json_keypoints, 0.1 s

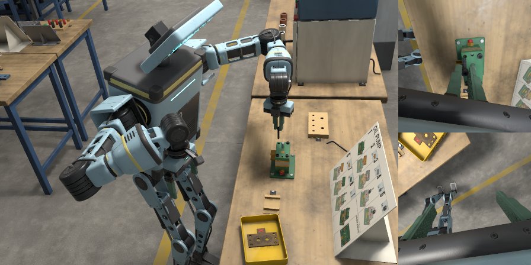R 340 -360 321, -1 0 -100, 0 -100 0, 110. L 422 196 183, 0 0 -100, 100 3 0, 12. Base. Camera 956 -1090 1196, -48 65 -59, 85 52 -11
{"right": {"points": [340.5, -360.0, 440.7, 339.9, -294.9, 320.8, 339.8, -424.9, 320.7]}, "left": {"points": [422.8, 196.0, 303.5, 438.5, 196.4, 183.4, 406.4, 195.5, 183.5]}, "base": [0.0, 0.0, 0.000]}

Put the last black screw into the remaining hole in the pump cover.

{"right": {"points": [340.5, -359.9, 440.6, 339.9, -294.8, 320.6, 339.8, -424.8, 320.5]}, "left": {"points": [423.0, 200.1, 300.4, 433.2, 197.1, 180.5, 413.2, 196.5, 180.5]}, "base": [0.0, -0.1, 0.000]}
